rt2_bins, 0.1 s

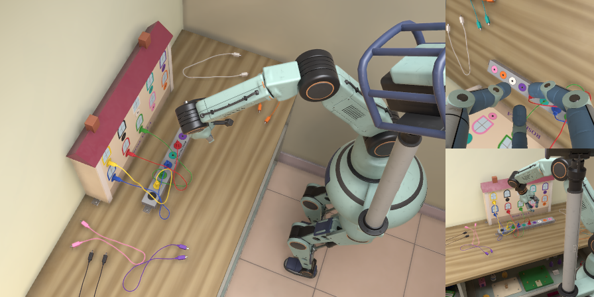R 498 138 1037, 3 -46 -89, 14 88 -45, 25, tips 0 -21 147, 17 10 147, -18 10 146. Base. Camera 181 937 2420, 15 -47 -87, -93 -37 4

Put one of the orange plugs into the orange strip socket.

0 120 118 133 132 129 103 210 128 128 128 128 128 128 128 128 128 128 128 128
